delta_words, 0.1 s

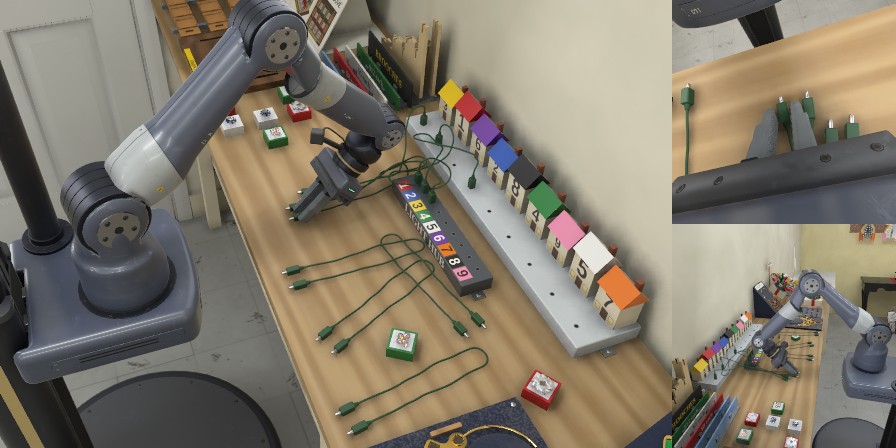R -65 983 1046, -66 70 -28, -38 0 92, 18. Base. Camera 1848, 0 70 72, 100 0 0

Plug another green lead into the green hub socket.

R left 1 down 2 tipaway 0 close 17 B500500500
